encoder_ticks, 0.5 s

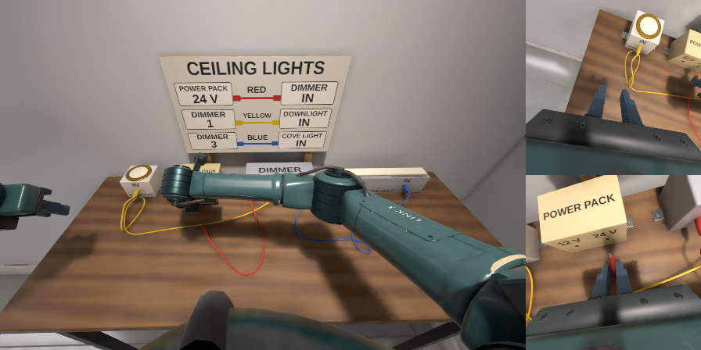R joints 67 -2 -84 73 -146 86 85, 544 69 45, 53 -8 -85, -17 -99 -1, 11. L joints 65 81 -65 118 -110 66 34, 473 361 160, 50 -5 -86, -9 -100 0, 26. Torso joints 377. Base. Head -12 42. Camera 111 -17 511, 73 -15 -67, -20 -98 0
2806,2024,1094,2881,383,3025,3017,11,2790,2966,1303,3388,800,2800,2435,26,377,0,0,2048,1915,2525

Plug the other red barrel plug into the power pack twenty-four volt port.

2816,2004,1101,2805,384,2995,2998,0,2790,2966,1303,3388,800,2800,2435,26,377,0,0,2048,1914,2525
